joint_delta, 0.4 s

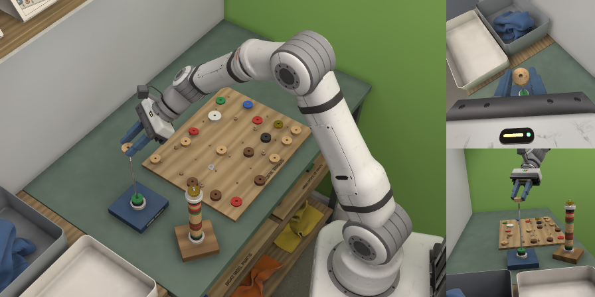R joints 29 30 104 72 46 62, 658 -159 1068, 63 43 -64, 57 -82 1, 30. Torso joints 546. Base. Camera 242 740 2175, 13 -64 -76, -98 -20 0

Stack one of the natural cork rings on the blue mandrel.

R499508503511496486470
